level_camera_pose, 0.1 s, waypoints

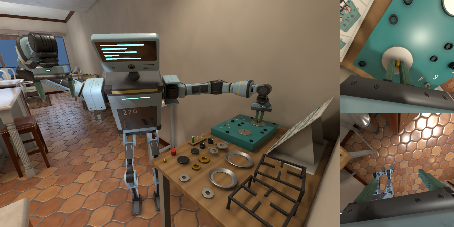R -493 147 649, 0 100 0, -98 0 -21, 110. L 588 418 944, 0 100 0, -92 0 40, 14. Base. Camera 1343, -1 35 94, 100 2 0
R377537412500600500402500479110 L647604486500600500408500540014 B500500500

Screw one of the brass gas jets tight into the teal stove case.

L647605486500600500423500563000 B500499500
